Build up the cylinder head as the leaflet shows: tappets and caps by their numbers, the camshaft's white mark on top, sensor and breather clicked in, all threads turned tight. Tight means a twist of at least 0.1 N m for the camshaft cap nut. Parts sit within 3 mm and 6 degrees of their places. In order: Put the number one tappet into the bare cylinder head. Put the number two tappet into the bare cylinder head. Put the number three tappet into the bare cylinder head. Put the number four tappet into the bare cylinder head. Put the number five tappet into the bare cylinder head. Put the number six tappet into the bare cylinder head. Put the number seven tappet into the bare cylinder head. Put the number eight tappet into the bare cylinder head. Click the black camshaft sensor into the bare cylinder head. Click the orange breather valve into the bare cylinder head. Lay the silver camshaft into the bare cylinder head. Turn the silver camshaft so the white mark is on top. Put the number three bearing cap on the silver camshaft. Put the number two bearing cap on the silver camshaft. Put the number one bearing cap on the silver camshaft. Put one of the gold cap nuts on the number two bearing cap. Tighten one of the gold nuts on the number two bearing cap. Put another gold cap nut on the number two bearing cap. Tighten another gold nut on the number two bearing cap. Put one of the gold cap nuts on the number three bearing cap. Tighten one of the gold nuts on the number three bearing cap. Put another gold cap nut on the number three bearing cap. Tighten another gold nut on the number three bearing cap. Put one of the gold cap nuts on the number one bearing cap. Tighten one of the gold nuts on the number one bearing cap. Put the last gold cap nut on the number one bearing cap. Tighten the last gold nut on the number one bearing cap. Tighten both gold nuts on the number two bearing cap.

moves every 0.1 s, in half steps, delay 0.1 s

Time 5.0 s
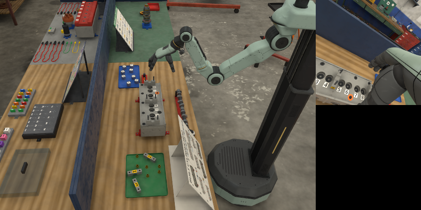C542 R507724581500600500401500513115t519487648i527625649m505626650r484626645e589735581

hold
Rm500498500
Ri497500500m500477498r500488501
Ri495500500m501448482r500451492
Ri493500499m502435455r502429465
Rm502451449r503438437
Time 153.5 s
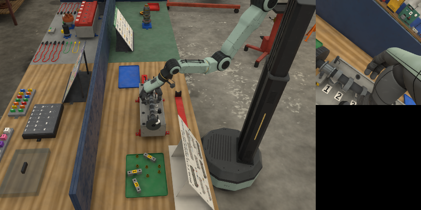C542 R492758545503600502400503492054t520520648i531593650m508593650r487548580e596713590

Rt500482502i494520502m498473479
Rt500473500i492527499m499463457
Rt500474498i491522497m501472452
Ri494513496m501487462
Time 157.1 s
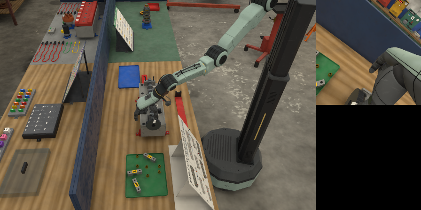C542 R484757508501600500400501492058t518503648i519609650m508552589r487548579e582690567

hold
R496512501t502509501
R492512501
Rt502508501
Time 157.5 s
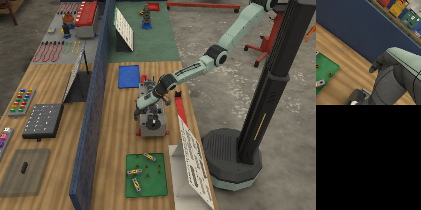C542 R484757508501600500400501492057t519505649i519609650m508552589r487548579e581690567

Rt503508501
hold
hold
R496512501
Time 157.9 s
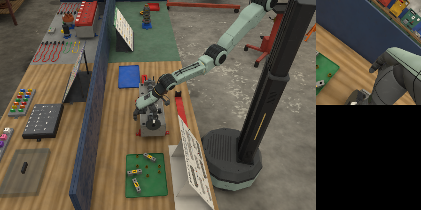C542 R484757508501600500400501492058t519504649i519609650m508552589r487548579e581689566

R494512500
hold
hold
hold
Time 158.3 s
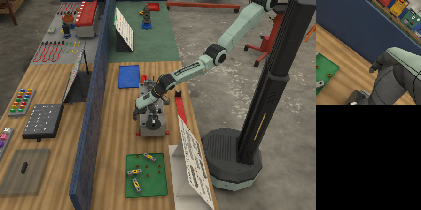C542 R483756508501600500400501492058t519504649i519609650m508552589r487548579e580688566

R501496502
R503478501
R502462499t501502500
R503458501t499494499
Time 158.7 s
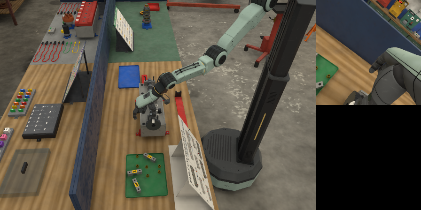C542 R483753508500600500400500492050t521512650i519609650m508552589r487548579e581690567

R503474501t498492499
R503492501
R500500500
hold
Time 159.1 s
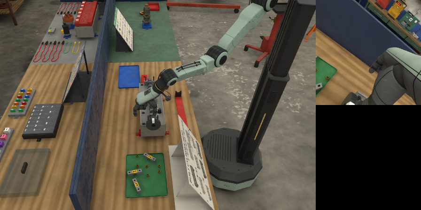C542 R484749508500600500400500492057t520504649i519609650m508552589r487548579e582691567

R501498502
R516492509
R532486518
R549480526
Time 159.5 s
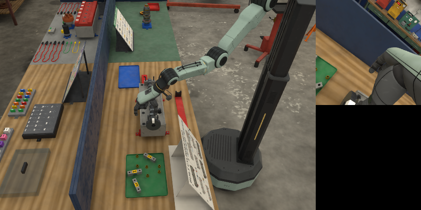C542 R486748509500600500400500492058t520504649i519609650m508552589r487548579e583693568

R557476532
R557478532
R549480526
R538486520
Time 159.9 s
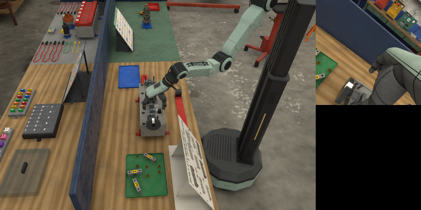C542 R497743516499600500400499492058t520504649i519609650m508552589r487548579e593705574

R519494510
hold
hold
hold
